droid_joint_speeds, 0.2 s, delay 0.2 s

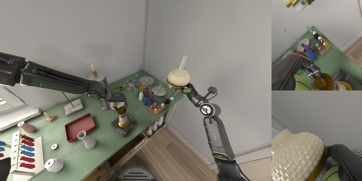R joints 8 27 7 110 -126 37 -116, 563 -254 291, 56 82 -11, 83 -56 0, 72, tips 14 5 124, 23 92 125, 5 93 125, -10 43 56, -22 41 51. L joints 123 34 -143 117 86 -14 23, 437 93 207, 0 0 -100, -55 84 0, 21, tips 15 -28 124, 24 -64 125, 6 -64 125, -10 -43 56, -22 -42 51. Torso joints 453. Base. Head 1 43. Camera 107 -1 667, 73 1 -68, 1 -100 0

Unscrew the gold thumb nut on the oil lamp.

[0.01, 0.01, 0.01, 0.01, 0.00, 0.02, 0.02, 0.41, 0.000, 0.000, 0.000, 0.000, 0.000, 0.000, 0.000, 0.000, 0.000, 0.000, 0.000, 0.000, 0.000, 0.000, 0.000, -0.31, 0.24, 0.52, 0.20, -0.67, -0.77, 0.91, 0.94, 0.000, -0.006, -0.001, 0.000, 0.000, 0.000, 0.000, 0.000, 0.000, 0.000, 0.000, 0.000, 0.000, 0.000, 0.000, -0.009, 0.000, 0.000, 0.00, 0.00, 0.00]
